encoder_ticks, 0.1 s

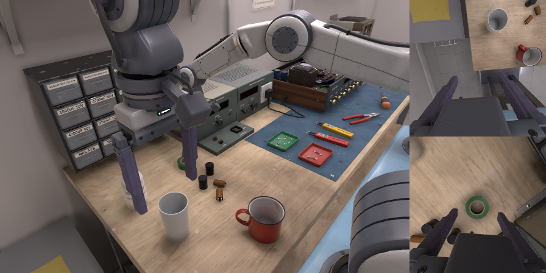R joints -13 67 55 7 50 -37, 874 -23 881, 11 12 -99, 72 -69 0, 80. L joints 17 -3 127 0 56 -17, 549 265 1107, 0 0 -100, 0 -100 0, 80. Torso joints 754. Camera 311 405 1359, 62 -57 -53, -70 -72 -5
1897,2816,2672,2124,2617,1630,80,2238,2015,3492,2048,2685,1858,80,754

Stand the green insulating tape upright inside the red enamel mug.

1897,2826,2671,2127,2603,1627,80,2238,2015,3492,2048,2685,1858,80,754
